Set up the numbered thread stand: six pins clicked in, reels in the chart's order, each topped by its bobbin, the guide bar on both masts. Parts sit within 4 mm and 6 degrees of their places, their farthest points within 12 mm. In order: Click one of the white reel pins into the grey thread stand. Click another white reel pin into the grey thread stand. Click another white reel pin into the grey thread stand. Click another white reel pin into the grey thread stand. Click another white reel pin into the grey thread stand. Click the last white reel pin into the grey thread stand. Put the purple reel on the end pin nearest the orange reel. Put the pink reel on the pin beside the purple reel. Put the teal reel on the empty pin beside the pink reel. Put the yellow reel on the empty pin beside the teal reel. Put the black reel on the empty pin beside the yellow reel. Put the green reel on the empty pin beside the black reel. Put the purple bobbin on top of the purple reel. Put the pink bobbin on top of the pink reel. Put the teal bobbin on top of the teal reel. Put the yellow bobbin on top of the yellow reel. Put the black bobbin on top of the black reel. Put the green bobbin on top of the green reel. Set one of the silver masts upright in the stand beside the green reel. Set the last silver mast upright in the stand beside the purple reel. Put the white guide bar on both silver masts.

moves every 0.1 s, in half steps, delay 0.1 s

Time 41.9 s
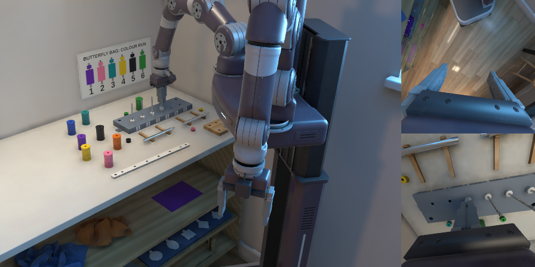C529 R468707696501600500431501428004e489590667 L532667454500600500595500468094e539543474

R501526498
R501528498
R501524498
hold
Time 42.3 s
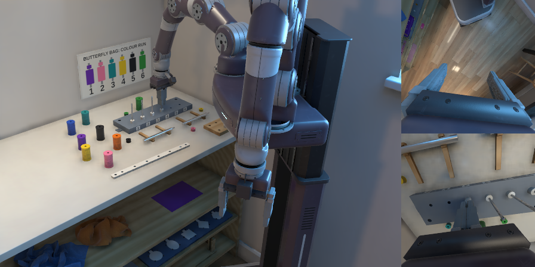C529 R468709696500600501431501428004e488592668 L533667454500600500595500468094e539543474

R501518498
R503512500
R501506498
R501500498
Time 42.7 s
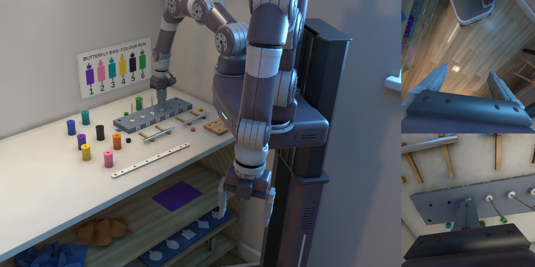C529 R468709696500600501431500428004e489592668 L533667454500600500595500468094e539543474

hold
hold
hold
R501500498500500500514
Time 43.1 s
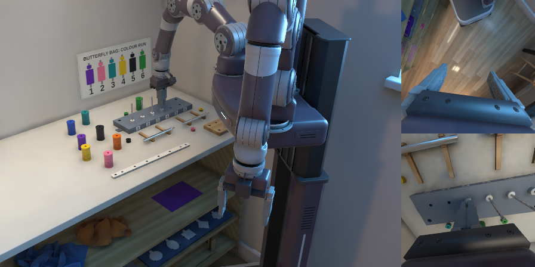C529 R468709696500600500431501428004e489592668 L533667454500600500595500468094e539543474

hold
hold
hold
R503488500
R503472500
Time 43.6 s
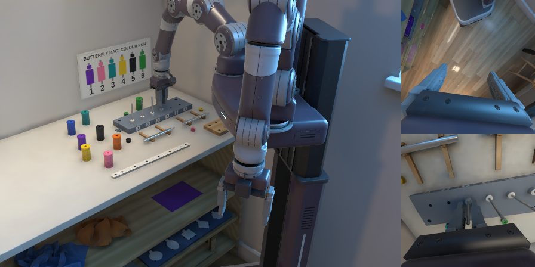C529 R468709696500600500431501428018e489592668 L532667454500600500595500468094e539543474

R504448498
R506420495
R527414487498506499506
R559432474498514499500
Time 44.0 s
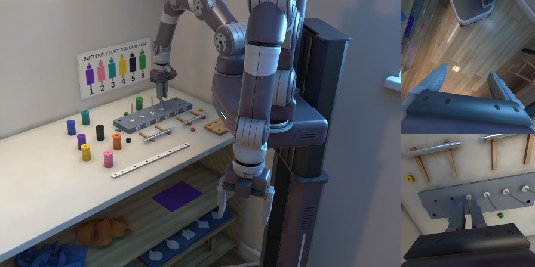C529 R468699696500600501431501428018e490582666 L532667454500600500595500468094e539543474

R587456462497520500500
R600474459500524500500
R604484457500528500500
R605490455498530499500
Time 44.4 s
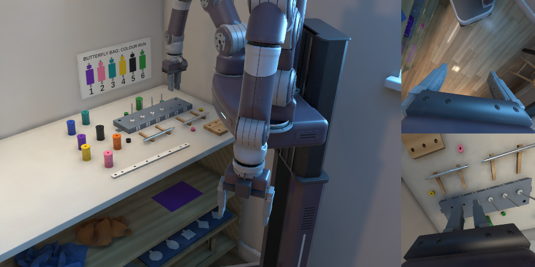C529 R484688690500600501422500438024e500568663 L533667454500600500595500468094e539543474

R605490455498532499500
R605490455498534499500
R602492456498536499500
R598494458498538499500
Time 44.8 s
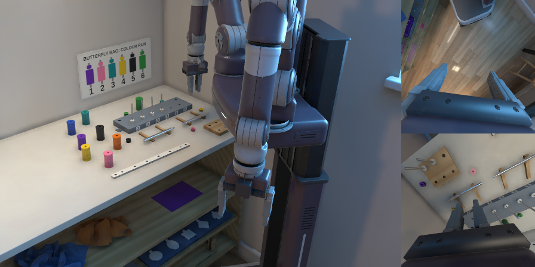C529 R506686680499600501410499457024e513561663 L533667454500600500595500468094e539543474

R591494460498540499500
R582498463500540497500e559494491
R578508465500538497500e558504498
R576520464498536499500
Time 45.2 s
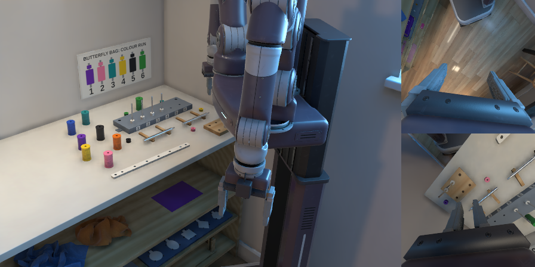C529 R525685673500600500401500484024e526558661 L533667454500600500595500468094e539543474

R563530472498530499500
R537536483500518500500
R517530490500508500500
hold
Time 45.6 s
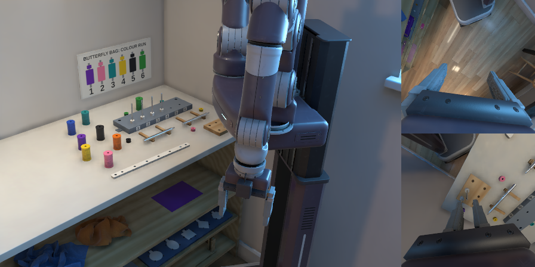C529 R537690667500600500400500505024e537563664 L533667454500600500595500468094e540543475

hold
hold
hold
hold
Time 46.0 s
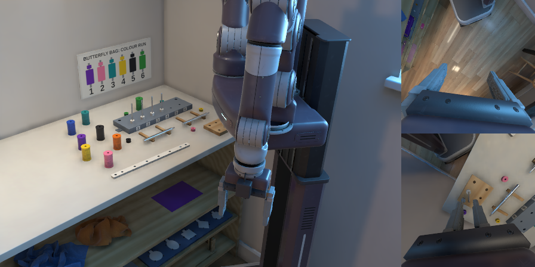C529 R538692667500600500400500506024e538565665 L533667454500600500595500468094e540543475

hold
R499500502
hold
R497500500
hold
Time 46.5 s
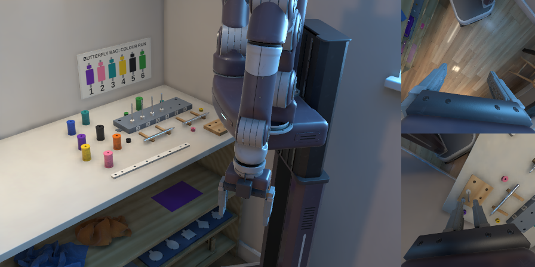C529 R538692667500600500400500506024e538565665 L533667454500600500595500468094e540543475

hold
R500510500
R498524499
R498544499
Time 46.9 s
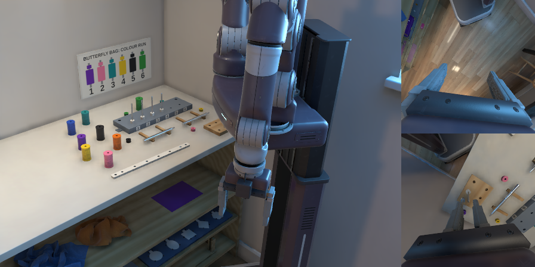C529 R537693667500600500400500506024e537566666 L533667454500600500595500468094e540543475

R498560499
R498562499
R498554499
R498538499
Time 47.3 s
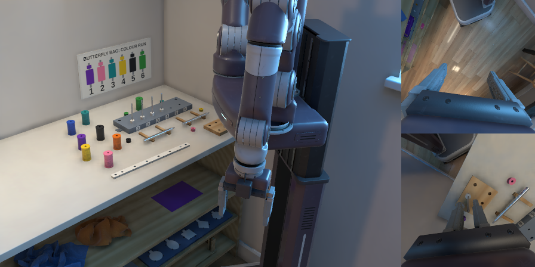C529 R537704667500600500400500506024e537577671 L533667454500600500595500468094e540543475

R500524500
R500510500
hold
hold
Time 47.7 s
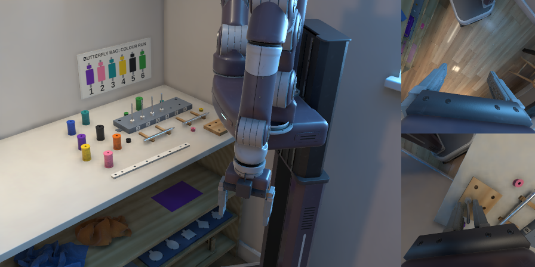C529 R537711667500600500400500506024e538584673 L533667454500600500595500468094e540543475

R498498499501500498476
hold
R500500500500500500500
hold
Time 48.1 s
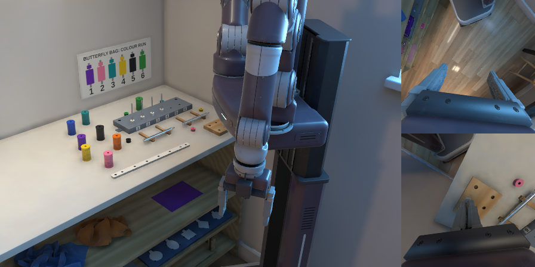C529 R537710667500600500400500506004e537584673 L533667454500600500595500468094e540543475

R500492500
R498480499
R488466506500494500500
R467456518500486500500
